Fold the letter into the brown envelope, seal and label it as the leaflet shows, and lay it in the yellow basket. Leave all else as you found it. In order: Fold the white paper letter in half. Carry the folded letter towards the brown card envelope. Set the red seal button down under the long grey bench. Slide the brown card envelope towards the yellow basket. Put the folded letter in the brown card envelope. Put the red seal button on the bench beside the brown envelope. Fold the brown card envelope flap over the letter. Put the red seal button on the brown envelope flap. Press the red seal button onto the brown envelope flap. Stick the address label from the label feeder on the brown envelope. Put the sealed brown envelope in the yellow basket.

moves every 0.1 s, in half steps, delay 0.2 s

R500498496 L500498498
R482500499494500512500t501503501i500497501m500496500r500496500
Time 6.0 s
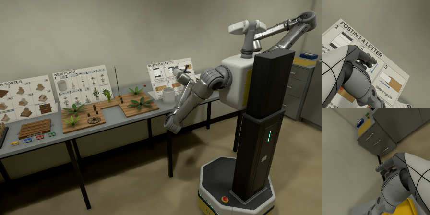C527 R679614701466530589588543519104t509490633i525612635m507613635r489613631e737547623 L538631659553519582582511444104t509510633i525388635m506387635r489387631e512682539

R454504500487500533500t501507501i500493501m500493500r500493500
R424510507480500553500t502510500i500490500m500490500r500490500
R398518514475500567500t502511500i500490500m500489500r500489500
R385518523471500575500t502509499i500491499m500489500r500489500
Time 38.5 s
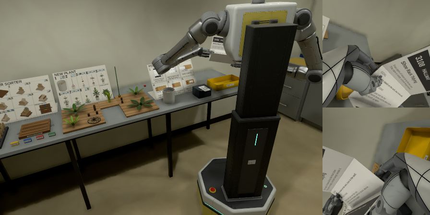C527 R638620666401491515508550586056t510499634i525571635m506573635r489576632e737616566 L598605678598521503511464407000t519449631i525437633m506440629r489423631e497597583

R500498496m500495500r500494500
R500496498m500495500r500494500
R500492500t500508501i500496499m500498499r500495500
R502490502t501524500i499488496m500496497
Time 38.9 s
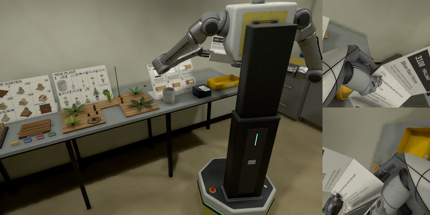C527 R638620666401491515508550586053t510499634i525570636m506567636r489568632e737616566 L598604678598521503511464407000t519449631i525437633m506440629r489423631e497597583

R502492502t502539497i498481493m500492496
R502494502t502538494i498482493m500491496
R502494500t500526494i498484495m500490498
Rt498510497i497482497m500487500r500496500
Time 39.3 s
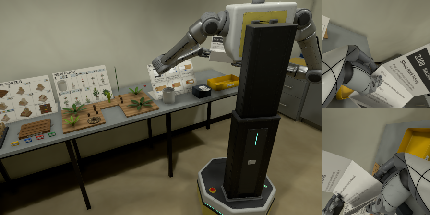C527 R638619667401491515508550586035t512513635i524564633m506564634r489563632e738616566 L598604678598521503511464407000t519449631i525437633m506440629r489423631e497597583

Rt497506498r500492500
Rt497513495i496483494m499490498r500490499
Rt499524493i496487494m499495498r500492499
Rt500531490
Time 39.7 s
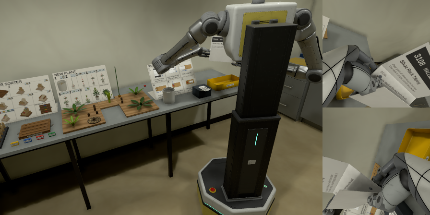C527 R638619667402491515508550586010t514525634i525551633m507550634r489560632e738616567 L598604678598521503510464407000t519449631i525437633m506440629r489423631e497596583

Rt500534488i495488493m500496497
Rt500532489i495486492m499494496 Lt505478489i498512495m500509495
Rt501537486i494480490m499491495 L500500500t502492497i499504499m500503499
Rt500536487m499490495 L498500502t500501500i500499500m499500500
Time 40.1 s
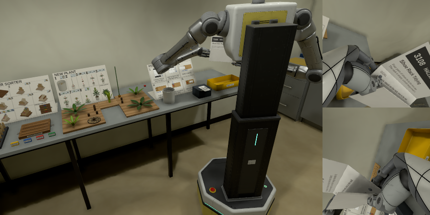C527 R638619667402491515508550586009t515525633i524550634m507550634r489552631e738616567 L598604678598521503510464407000t519449631i525437633m506440629r489423631e496596583

Rt500536487m500490495 L494498504m499499500r500499500
R498498498t500537486m502490494 L490498505t500500499r500498500
Rt499537486 L484498509t500498499i500498500m500498500
Rt499536487m499491495 L475496513t501498498i500496500m500497500r500496500
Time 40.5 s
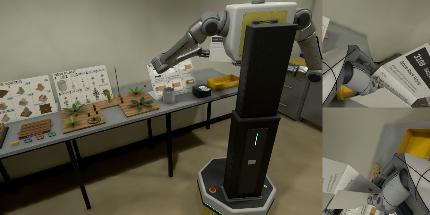C527 R638619667402491515509550586007t515526633i524550634m504549634r489551631e738616567 L597604678598521503510464407000t518454632i525437633m506440630r489423631e496595584

Rt499535487m500490494 L465492514t499505498i500491501m501491502r500494500e476464505
Rt498534487m500490494 L459490514t498516499i500486502m501485504r500491500e472458505
Rt497533487i495484491 L463490512t496522499i500484502m501482504r500490500e476464505
R502498498t495524492i497490495m500493496 L473490511500498500500t496526500i500484502m500482503r500489500e484474505
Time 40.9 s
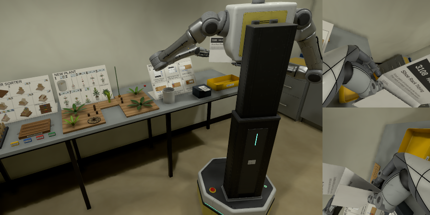C527 R638619667402491515509550586002t515529633i524547633m505548633r489551631e737616567 L592604681598521503510464407009t517459633i525432633m506436630r489419631e492590585

R506500506504494498500t493516494i498494497 L480488509t497517501i500486501m500485502r500489500e488476505
R511502513506490496500t492516494i498494497 L480488509500498498500t498511501i500487500m500486501r500489500e488476505
R519502521510484496500t492519494i498494497m500493495 L485486511500498496500t499507501i500488500m500488500r500489500e492482508
R523502525510480495500t492520494i498496498 L493482514500498496500t499508501i500489500m500488500r500489500e498490510
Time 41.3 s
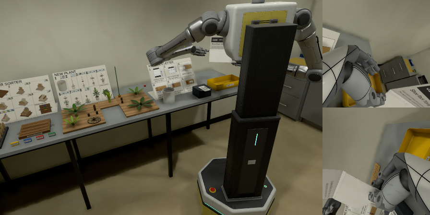C527 R638619668401492513507549587000t516533632i523545632m505546632r489551631e739615568 L585602684598521504511464407056t513485633i525412636m507414635r489406631e488583585

R523502525510480493500t492522492i498495497m500493495 L499478514500496496500t498510500i500489500m500489500r500489500e502498510
R521502523510484493500t492526491i497494497m499493496 L501476514500496494500t499509500i500492500m500491500r500492500e504502508
R515502517508488494500t493529488i497491495m499493495 L501476512500496492500i500496500m500496500e506506508
R512500509506490496500t493531487i497494496m499491494 L499476512500496492500r500499500
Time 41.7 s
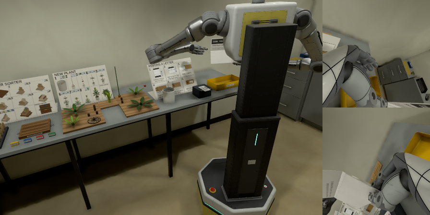C527 R642620672400495500498543590000t516532633i523545632m506546632r489552631e751603584 L583599687598518506512464408081t511495634i525398636m507398635r489391632e487580587

R506500502t490523492i498497499m499492495 L501478512500496494500i500502500m500502500r500501500
R502498500500498498500t490517494i498494497m499493495 L505478512502496494500i500503500r500502500
Rt490516494i498490495 L507478512502496494500i500503500m500503500r500503500
Rt490517494i497492496 L507478512500496492500i500502500r500503500
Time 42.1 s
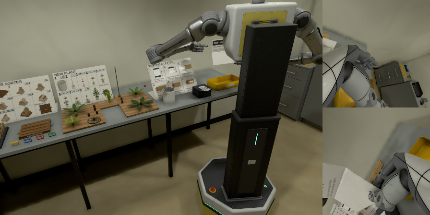C527 R644620675400497493492538592000t516534632i523547633m506546632r489552631e756595592 L583594691599513508513463408090t510501634i525394636m507394635r489388632e488581588

Rt490518494m499494497 L507478512500496492500r500503500
Rt490518494 L507476512500496494500r500503500
Rt490518494 L507478512500496494500r500503500
Rt490518494m499493495 L505482510500496494500r500503500
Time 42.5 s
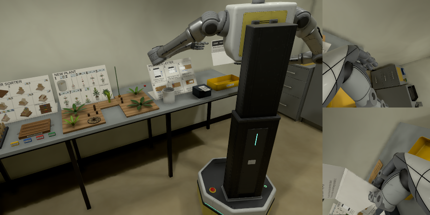C527 R644620675400498493492539592000t516533632i523546633m506546632r489552631e756594593 L585589694599508511513463408088t510501634i525397636m507397635r489391632e490585590

Rt490518493m499492494 L504486506r500503500
Rt490519493 L504490502500498498500r500503500
Rt490519493i499494497m499494496
Rt490519493 L500498498
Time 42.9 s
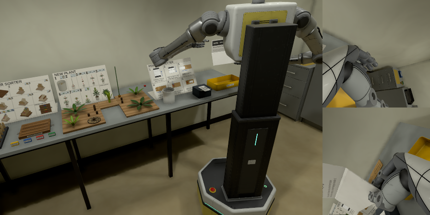C527 R644620675400498493492539592000t516533632i523546633m506545632r489552631e756594593 L586586697599504513514463408087t510501634i525397636m507397635r489395632e493587591

Rt490519494i499495498
Rt490518494i499497499m499493495
Rt490518494 L502500494502500498500
Rt490518493i498496498 L509506480504496494500
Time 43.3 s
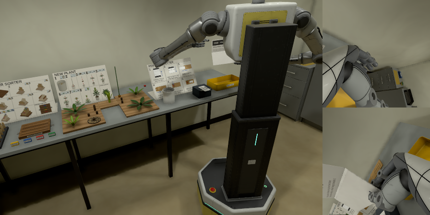C527 R644620675400498493492539592000t516533632i524546633m506546632r489552631e756594593 L586585697599504514514462408087t510501634i525397636m507397635r489397632e493588591

Rt490518493 L518512467506492490500
Rt490518493 L532508468506492492500
Rt490518494i498494497 L545502478504494494500
Rt490518494i498493497 L551498490
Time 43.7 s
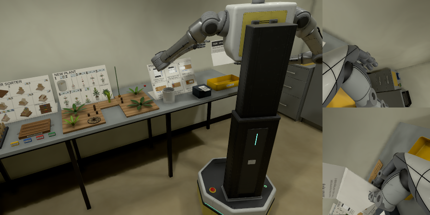C527 R644620675400498493492539592000t516534632i524547633m506546631r489552631e756594593 L588586694599500517516464408087t510501634i525397636m507397635r489397632e497595587

Rt490518494 L542498494
Rt490518494 L527498473
Rt490518493 L513500447
Rt490519493 L505504440
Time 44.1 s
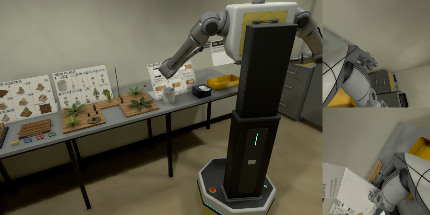C527 R645620675400498493492539592000t516533632i524547633m506545631r489552631e756594593 L597587691598497519517466408087t510501634i525397636m507397635r489397632e508606585

Rt490519493 L505508448
Rt490519494i499495498 L506514456
Rt490519493 L506520462
Rt490519493 L506526464
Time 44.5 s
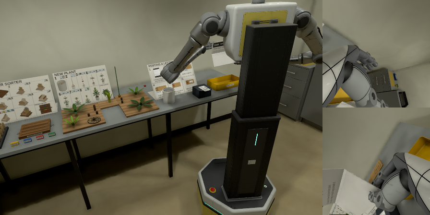C527 R644620675400498493492539592000t516533632i523546633m506546631r489552631e756594593 L599588681598497520518466408087t510501634i525397636m507397635r489397632e510611576

Rt490519493i499498499 L506528464e500506464
Rt490519493 L506532468
Rt490520493i498497499m499492495 L503534472
Rt490519493 L503538478
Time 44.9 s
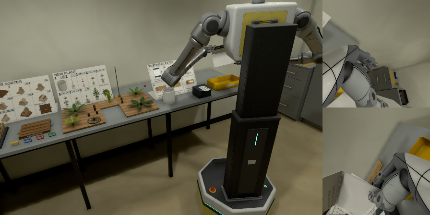C527 R644620675400498493492539592000t516533632i524546633m506546631r489552631e756594593 L601593673598497520517466408087t510501634i525397636m507397635r489397632e511613568

Rt490520492i498495497 L505540482
Rt490524491i497491496 L505542488
Rt491527489i497489495m499491494 L502538492
R500498498t490520493i498495498m499492495 L500526494t500499500
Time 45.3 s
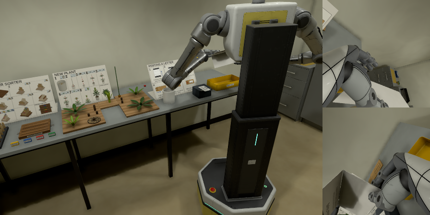C527 R644620675400498493492539592000t516534632i524547633m506546631r489552631e756594593 L602601669598497519517466408087t510501634i525397636m507397635r489397632e513615561

Rt490518494m499493496
Rt490518494i499493497
Rt490518493i498494497
Rt490519493i498497498
